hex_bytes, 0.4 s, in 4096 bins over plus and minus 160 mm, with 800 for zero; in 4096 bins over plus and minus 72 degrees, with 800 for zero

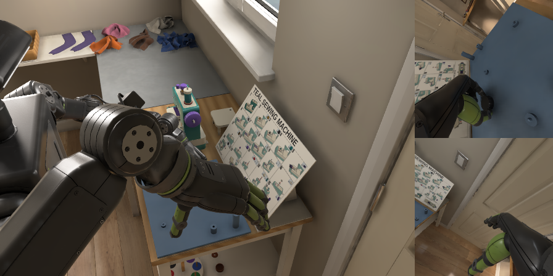R 7 419 313, 0 100 0, 96 0 29, 96, tips 15 -12 123, 21 106 124, 4 106 125, -13 107 122, -28 104 102. L -46 904 864, 28 94 18, -54 -1 84, 17, tips 15 -24 124, 15 -68 125, 6 -44 69, -10 -40 61, -21 -40 55. Base. Camera 930, -1 64 77, 100 1 0

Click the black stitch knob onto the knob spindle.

80080080080080080000080080080080080080080080080080080080080080080079787466F7B77978C4FBF8008008008008008008017FF7DC8027F37E17F98037E1800800800
